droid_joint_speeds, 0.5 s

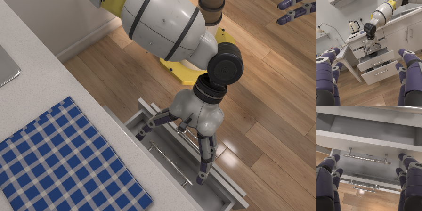R joints -54 139 54 102 -102 81 18, 829 -481 214, 35 -41 -84, -77 -64 0, 202, tips 29 -117 235, 29 116 235, -29 117 235, -29 -117 235. L joints 47 19 -18 133 -112 74 -109, 621 2 453, 38 -91 -18, -88 -29 -36, 202, tips 29 117 235, 29 -117 234, -29 -117 234, -29 117 234. Torso joints 298. Camera 1001 -599 985, -40 13 -91, 25 97 3

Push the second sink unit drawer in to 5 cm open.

[0.00, -0.03, -0.03, -0.07, -0.01, -0.05, -0.09, 0.00, 0.000, 0.000, 0.000, 0.000, 0.000, 0.000, 0.000, 0.000, 0.000, 0.000, 0.000, 0.000, 0.00, 0.00, 0.00, 0.00, 0.00, 0.00, 0.00, 0.00, 0.000, 0.000, 0.000, 0.000, 0.000, 0.000, 0.000, 0.000, 0.000, 0.000, 0.000, 0.000, 0.000]
